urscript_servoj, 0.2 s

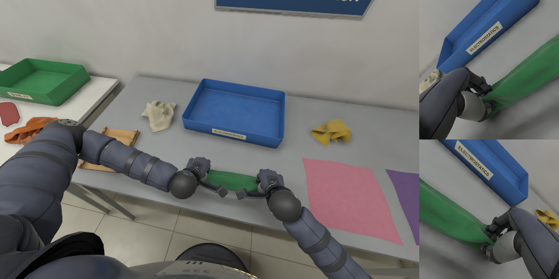R joints 1 30 -41 129 -9 -80 50, 400 -127 36, 9 0 -100, 100 1 9, 11, tips 15 33 124, 21 59 126, 4 60 126, -12 54 122, -28 58 109. L joints 65 37 -112 126 8 -81 102, 407 85 35, 9 0 -100, -99 11 -9, 3, tips 16 -42 122, 21 -59 124, 4 -60 125, -12 -57 122, -28 -59 109. Torso joints 787. Base. Head 10 52. Camera 124 13 641, 60 11 -79, 17 -98 0
servoj([0.0110, 0.5156, -0.7147, 2.2536, -0.1544, -1.4011, 0.8663]) # right
rq_move(226) # right
set_thumb([0.015, 0.033, 0.124]) # right
set_index([0.021, 0.059, 0.126]) # right
set_middle([0.004, 0.060, 0.126]) # right
set_ring([-0.012, 0.054, 0.122]) # right
set_little([-0.028, 0.058, 0.109]) # right
servoj([1.1336, 0.6405, -1.9464, 2.1980, 0.1454, -1.4059, 1.7748]) # left
rq_move(248) # left
set_thumb([0.016, -0.042, 0.122]) # left
set_index([0.021, -0.059, 0.124]) # left
set_middle([0.004, -0.060, 0.125]) # left
set_ring([-0.012, -0.057, 0.122]) # left
set_little([-0.028, -0.059, 0.109]) # left
set_torso([0.787])
set_base([0.000, 0.000, 0.0000])
set_head([0.1753, 0.9092])

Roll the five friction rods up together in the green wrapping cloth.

servoj([0.0207, 0.5177, -0.7115, 2.2595, -0.1333, -1.4138, 0.8540]) # right
rq_move(238) # right
set_thumb([0.015, 0.032, 0.124]) # right
set_index([0.021, 0.052, 0.125]) # right
set_middle([0.004, 0.054, 0.125]) # right
set_ring([-0.012, 0.048, 0.122]) # right
set_little([-0.028, 0.054, 0.109]) # right
servoj([1.1416, 0.6443, -1.9378, 2.2054, 0.1665, -1.4052, 1.7671]) # left
rq_move(255) # left
set_thumb([0.016, -0.048, 0.120]) # left
set_index([0.020, -0.055, 0.123]) # left
set_middle([0.004, -0.058, 0.124]) # left
set_ring([-0.012, -0.056, 0.122]) # left
set_little([-0.027, -0.058, 0.109]) # left
set_head([0.1768, 0.9088])
